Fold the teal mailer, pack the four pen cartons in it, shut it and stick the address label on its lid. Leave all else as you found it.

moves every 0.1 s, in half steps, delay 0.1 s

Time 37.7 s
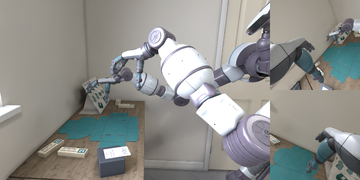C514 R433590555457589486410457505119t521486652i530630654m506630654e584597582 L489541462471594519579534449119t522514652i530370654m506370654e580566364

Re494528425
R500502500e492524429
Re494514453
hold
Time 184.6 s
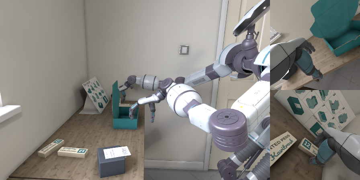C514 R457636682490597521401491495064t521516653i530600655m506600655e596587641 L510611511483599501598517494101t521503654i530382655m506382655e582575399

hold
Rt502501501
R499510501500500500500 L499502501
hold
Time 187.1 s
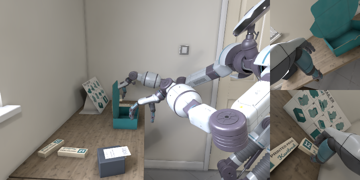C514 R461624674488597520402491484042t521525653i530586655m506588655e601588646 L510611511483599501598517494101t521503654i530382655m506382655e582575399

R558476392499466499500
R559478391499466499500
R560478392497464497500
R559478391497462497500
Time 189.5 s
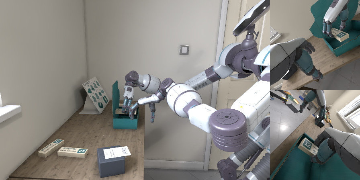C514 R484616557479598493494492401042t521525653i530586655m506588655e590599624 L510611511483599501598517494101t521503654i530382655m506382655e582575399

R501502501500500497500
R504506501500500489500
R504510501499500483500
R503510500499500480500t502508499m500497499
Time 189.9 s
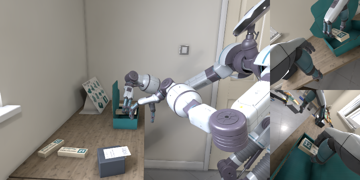C514 R484617557484598493494492401042t521525653i530586655m506588655e589598623 L510611511483599501598517494101t521503654i530382655m506382655e582575399

R494510500499500483500
R483506501
R480506501500500500500
R489506500500500508500
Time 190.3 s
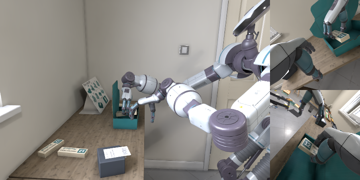C514 R483619557493599492493492401042t522524653i530586655m506587654e586596621 L510611511483599501598517494101t521503654i530382655m506382655e582575399

R497510500500500514500
R501510501501502517500
R504516501502502516500
R506532500502500513500
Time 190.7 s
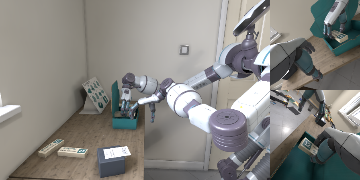C514 R481620557485599493493492401042t522524653i530586655m506587654e588598622 L510611511483599501598517494101t521503654i530382655m506382655e582575399

R503548500500498508500
R503560500t500509499
R500558500
R500548500
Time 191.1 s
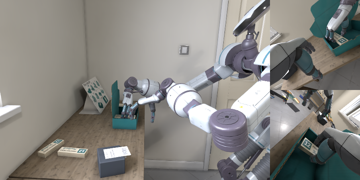C514 R482630557479598493494492401042t522524653i530586655m506587654e593603622 L510611511483599501598517494101t521503654i530382655m506382655e582575399

R500530500
R500512500
hold
hold
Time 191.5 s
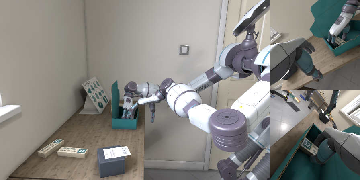C514 R482636557479598493494492401042t521524653i530586655m506587654e594604621 L510611511483599501598517494101t521503654i530382655m506382655e582575399

R500500500
Rt500506499i500496499m500498499
Rt500502500i500498500m500499500
Rt500499500i500501500m500501500
hold
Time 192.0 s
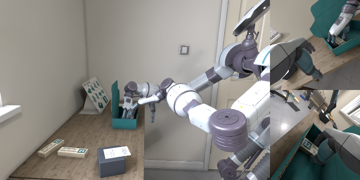C514 R482636557479598493494492401044t521523654i530587655m506588654e594604621 L510611511483599501598517494101t521503654i530382655m506382655e582575399

Rt500499500i500501500m500501500
Ri500501500m500501500
Rt500497500i500503500m500503500
Rt500494500i500508500m500507500
Rt500493500i500510500m500509500
Rt500496500
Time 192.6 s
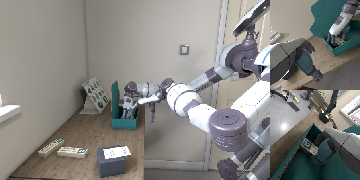C514 R482636557479598493494492401051t521520654i530591655m506591654e594604621 L510611511483599501598517494101t521503654i530382655m506382655e582575399

Rt500499500m500505500
Rm500503500
hold
Rm500502500
hold
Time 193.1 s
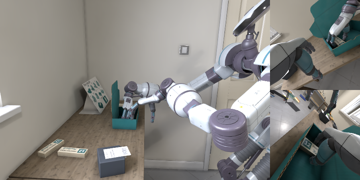C514 R482636557479598493494492401062t521517654i530598655m506599654e594604621 L510611511483599501598517494101t521503654i530382655m506382655e582575399

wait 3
Rm499500500
Rm500499500
hold
hold
R501476499t500499500i500502500m500502500
R500450500
R499424499
R500418506
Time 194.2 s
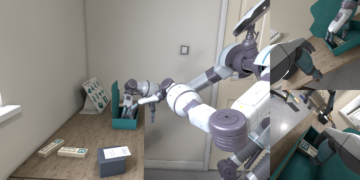C514 R482629557479598493494492401064t521516654i530600655m506601654e593603622 L510611511483599501598517494101t521503654i530382655m506382655e582575399

R498428531m500499500
R499444565m500499500
R499466595501500499500
R499478612503500500500
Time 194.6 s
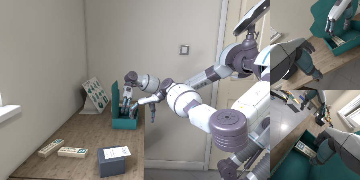C514 R482615568479598493494492400064t521516654i530600655m506600654e591596628 L510611511483599501598517494101t521503654i530382655m506382655e582575399

R501486619504500498500
R502488620506500500500
R501490619507500498500
R499496620508498500500
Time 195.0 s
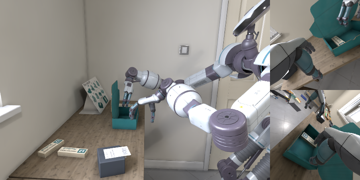C514 R482613592479598497494495400064t521516654i530600655m506600654e595591638 L510611511483599501598517494101t521503654i530382655m506382655e582575399

R499498620508498500500
R499504620508500500500
R496506618507500498500
R495508619508500500500
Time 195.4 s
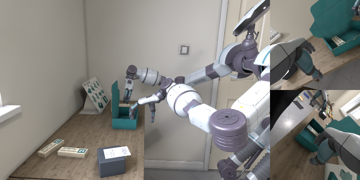C514 R482613614479598501495500400064t521516654i530600655m506600654e596586643 L510611511483599501598517494101t521503654i530382655m506382655e582575399

R494510618508498500500
R494512618510498498500
R491514612510500498500
R492516605508500500500
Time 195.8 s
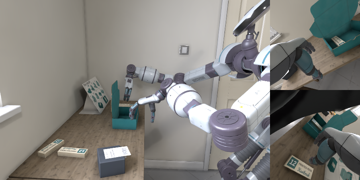C514 R481615638480598505497504400064t521516654i530600655m506600654e595579647 L510611511483599501598517494101t521503654i530382655m506382655e582575399

R494520582507500501500
R496522557506500500500
R497516527
R497506509
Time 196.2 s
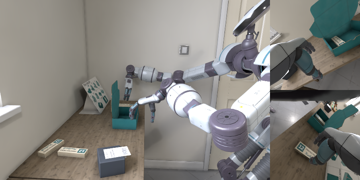C514 R480619653480598508497508400064t521516654i530600655m506600654e592574648 L510611511483599501598517494101t521503654i530382655m506382655e582575399

hold
hold
hold
R500518497500502500500
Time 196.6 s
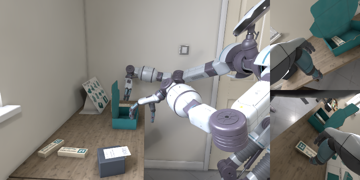C514 R479620654480598509497509400064t521516654i530600655m506600654e592574647 L510611511483599501598517494101t521503654i530382655m506382655e582575399

R500538494500504500500
R500554492500506500500
R498556493
R498552496
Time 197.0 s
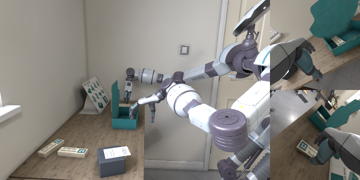C514 R479627653481598510494509401064t521516654i530600655m506600654e593576647 L510611511483599501598517494101t521503654i530382655m506382655e582575399

R499542499501502501500
R500536500
R501532499
R500520500
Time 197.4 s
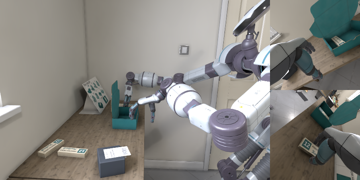C514 R479636652480597510493509401064t521516654i530600655m506600654e593580645 L510611511483599501598517494101t521503654i530382655m506382655e582575399

hold
hold
Ri500501500
hold
Rt500503500i500496500m500497500
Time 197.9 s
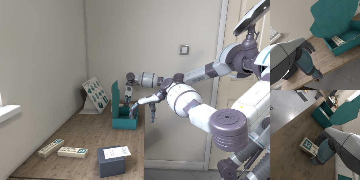C514 R479636652480598509493508401064t521516654i530600655m506600654e593580644 L510611511483599501598517494101t521503654i530382655m506382655e582575399

R499506501t500505500i500495500m500495500
R499504501m500495500
Rt500504500i500495500m500495500
R500502503t500504500i500495500m500495500
R500500503t500504500i500495500m500495500
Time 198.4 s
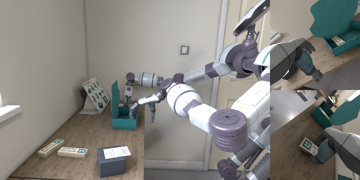C514 R479636652480598510493508401055t521520654i530597655m506595654e593580644 L510611511483599501598517494101t521503654i530382655m506382655e582575399

Rt500504500i500495500m500495500
R499498501t500505500i500495500m500495500
R500496500t500505500i500495500m500501500
Rt500500499i500495500
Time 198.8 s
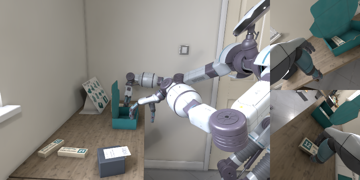C514 R479636652480597510493509401045t522525654i530591655m506589655e593580645 L510611511483599501598517494101t521503654i530382655m506382655e582575399

Rt500502500i500499500m500498500
Rt500506499i500497499m500496499
Rt501511498i500496499m500495499
R500496500i500495499
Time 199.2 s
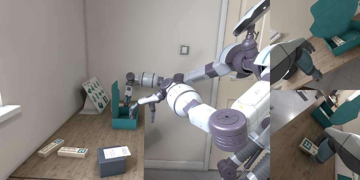C514 R479636652480597511493509401043t522525654i530589655m506589655e593580645 L510611511483599501598517494101t521503654i530382655m506382655e582575399

R500478500i500494499
R501458499t500508499m500496499
R507442487
R515440470e519494521
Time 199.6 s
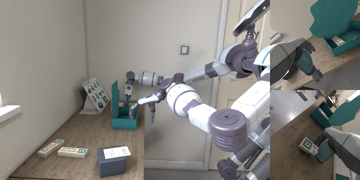C514 R479632652480597511493509401041t522527653i530589655m506589654e594579646 L510611511483599501598517494101t521503654i530382655m506382655e582575399

R525450438e533510523
R536464413
R541480395
R538478393499498499500
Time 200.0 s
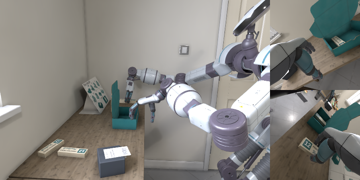C514 R484622641480597511492510401042t522526653i530589655m506588654e600581650 L510611511483599501598517494101t521503654i530382655m506382655e582575399

R531478392
R522476389
R511476386497498500500
R501476385
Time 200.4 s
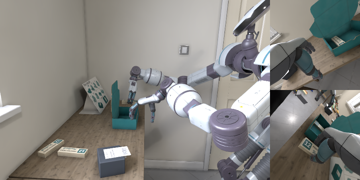C514 R490618620480597511493510401042t522526653i530589655m506588654e605587650 L510611511483599501598517494101t521503654i530382655m506382655e582575399

R491480384
R482484387
R478492392
R479498400
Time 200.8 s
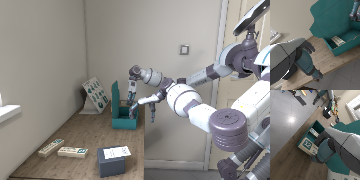C514 R489614597480597510494509401042t522526653i530589655m506588654e599590643 L510611511483599501598517494101t521503654i530382655m506382655e582575399

R483510421
R488514445
R495510473
R498504490
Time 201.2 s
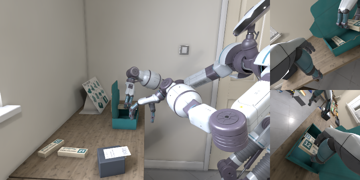C514 R485615580480597510494509401042t522526653i530589655m506588654e593592634 L510611511483599501598517494101t521503654i530382655m506382655e582575399

hold
hold
hold
R500504500500498492500
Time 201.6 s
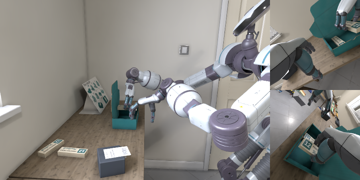C514 R485616579480597510494509401042t522526653i530589655m506588654e593593633 L510611511483599501598517494101t521503654i530382655m506382655e582575399

R501508499498498484500
R500510497498500482500
R497510497498500482500
R486506500501500487500
